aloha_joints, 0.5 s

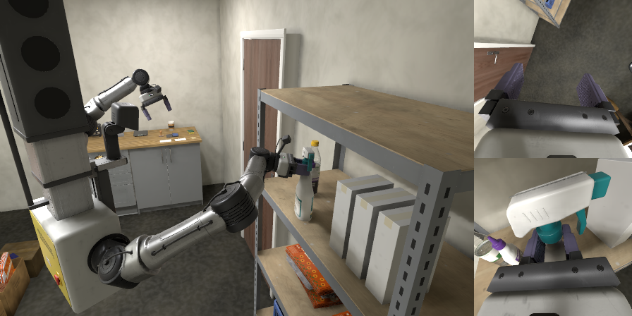R joints 134 41 -126 86 -139 84 91, 663 -429 195, 63 -75 -17, -77 -64 0, 33. L joints 149 36 -119 63 142 -99 105, 510 277 308, 21 -36 -91, -94 20 -29, 94. Torso joints 536. Base. Camera -213 -953 631, 66 66 -37, 70 -71 -1
[2.608, 0.628, -2.072, 1.102, 2.471, -1.726, 1.834, 1.00, 2.330, 0.716, -2.196, 1.504, -2.427, 1.471, 1.580, 0.35, 0.536, 0.000, 0.000, 0.000]

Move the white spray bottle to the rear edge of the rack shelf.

[2.607, 0.627, -2.072, 1.100, 2.471, -1.726, 1.834, 1.00, 2.344, 0.705, -2.181, 1.470, -2.411, 1.466, 1.542, 0.00, 0.536, 0.000, 0.000, 0.000]
